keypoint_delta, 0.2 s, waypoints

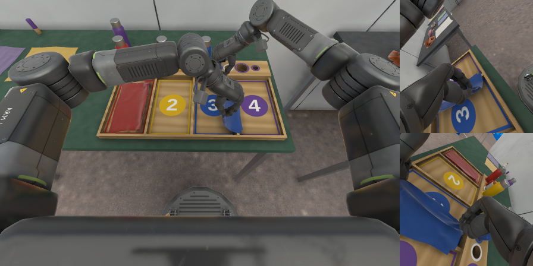R 84 425 490, 0 100 0, -100 0 2, 0, tips 17 34 123, 24 46 124, 5 41 122, -10 43 56, -22 42 51. L 89 415 297, 0 100 0, -100 0 2, 0, tips 16 -38 123, 22 -50 125, 6 -43 124, -10 -43 56, -22 -42 51. Base. Head 0 57. Camera 1314, 0 88 47, 100 0 0

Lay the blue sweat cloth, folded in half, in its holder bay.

R489508500499501500499501500t502527488i494488494m499492494r500500500l501499501 L489510501499500500499500500t502474488i498513494m499511493r500500500l501501501 B500500500
